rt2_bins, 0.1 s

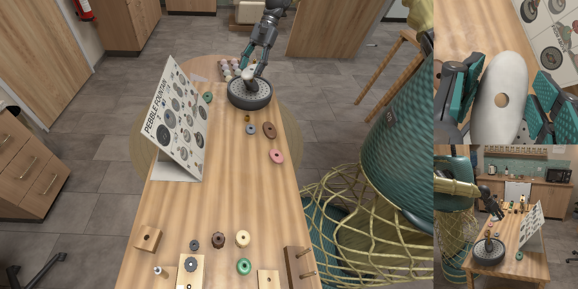R 608 -215 1051, 18 52 -84, 95 -33 0, 57. Base. Camera 504 504 1458, 20 -60 -78, -95 -33 1

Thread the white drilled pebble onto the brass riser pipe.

0 129 110 129 128 129 138 149 128 128 128
